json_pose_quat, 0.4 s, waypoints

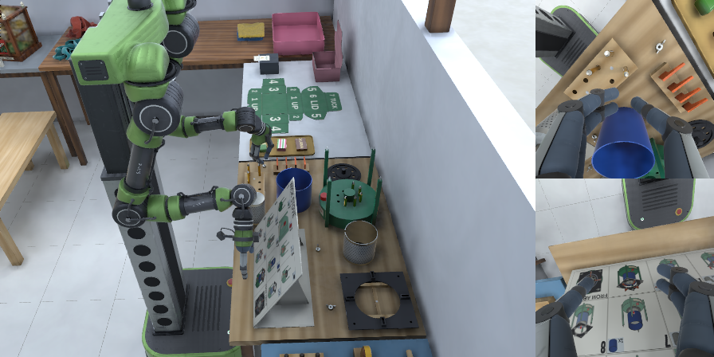R 269 -289 139, 0 0 -100, 9 100 0, 87, tips 0 -53 146, 12 52 147, -12 52 147. L 333 248 140, 1 1 -100, 75 66 1, 16, tips 0 17 145, 12 -16 146, -12 -16 146. Base. Camera 355 -1271 1327, 0 76 -65, 100 -3 -4
{"right": {"position": [0.269, -0.289, 0.139], "rotation": [0.000, -0.044, -0.999, 0.001], "gripper": 0.087, "thumb": [0.000, -0.053, 0.146], "index": [0.012, 0.052, 0.147], "middle": [-0.012, 0.052, 0.147]}, "left": {"position": [0.333, 0.248, 0.140], "rotation": [0.001, 0.413, 0.911, 0.006], "gripper": 0.016, "thumb": [0.000, 0.017, 0.145], "index": [0.012, -0.016, 0.146], "middle": [-0.012, -0.016, 0.146]}, "base": [0.000, 0.000, 0.000]}

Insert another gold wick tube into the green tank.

{"right": {"position": [0.270, -0.289, 0.139], "rotation": [0.000, -0.045, -0.999, 0.000], "gripper": 0.088}, "left": {"position": [0.312, 0.270, 0.120], "rotation": [-0.001, 0.392, 0.920, -0.001], "index": [0.012, -0.017, 0.146], "middle": [-0.012, -0.017, 0.147]}, "base": [0.001, 0.000, 0.000]}
